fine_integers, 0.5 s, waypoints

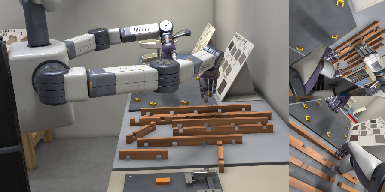R 693 54 91, 0 0 -100, 32 95 0, 38, tips 15 20 125, 21 73 125, 4 73 125, -12 74 122, -27 76 110. L 630 217 198, -25 -94 -22, -10 -20 97, 42, tips 15 -18 125, 21 -75 126, 4 -75 125, -12 -76 122, -28 -78 109. Base. Camera -3 -1363 598, 28 91 -30, 95 -31 -6
69272,5387,9118,5074,31002,-66,3776,1511,2046,12454,2097,7324,12527,406,7320,12540,-1245,7391,12182,-2715,7579,10950,62980,21710,19752,17782,-2688,-1564,4152,1464,-1842,12452,2136,-7485,12572,393,-7504,12536,-1246,-7552,12179,-2764,-7763,10947,0,0,0

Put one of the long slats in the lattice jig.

69283,5403,1850,5082,30968,-54,3763,1504,2019,12457,2094,7277,12538,406,7318,12544,-1247,7382,12183,-2712,7576,10952,62955,21721,19765,17777,-2693,-1560,4173,1473,-1820,12453,2133,-7490,12570,396,-7509,12533,-1243,-7556,12175,-2760,-7780,10946,-4,0,-4
